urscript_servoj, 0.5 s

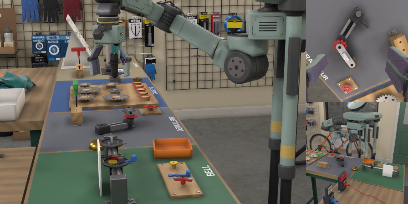R joints 37 112 -70 101 -63 103 -3, 647 149 177, -1 1 -100, 97 -26 -1, 97. Torso joints 610. Base. Camera 309 1680 452, 13 -96 -23, -99 -13 -1
servoj([0.6446, 1.9557, -1.2291, 1.7705, -1.1033, 1.7991, -0.0591])
rq_move(49)
set_torso([0.610])
set_base([0.000, 0.000, 0.0000])

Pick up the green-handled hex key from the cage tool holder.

servoj([0.6621, 1.9703, -1.3862, 1.4731, -1.1807, 1.7765, 0.1745])
set_base([0.000, 0.000, 0.0001])
